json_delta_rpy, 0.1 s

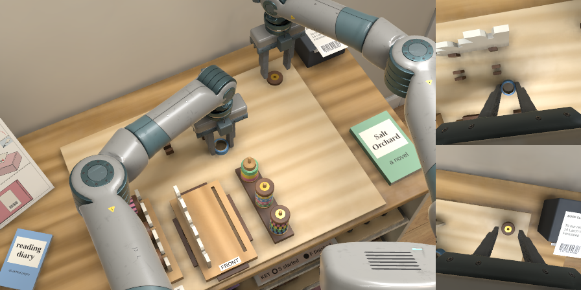R 784 -266 62, 0 0 -100, 0 -100 0, 56. L 654 -43 30, 0 0 -100, 0 -100 0, 39. Base. Camera -10 209 1279, 47 -17 -87, -42 -90 -5

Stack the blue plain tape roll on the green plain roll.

{"left": {"position": {"x": -0.1, "y": -0.8, "z": 3.9}, "grip": 0.28}}
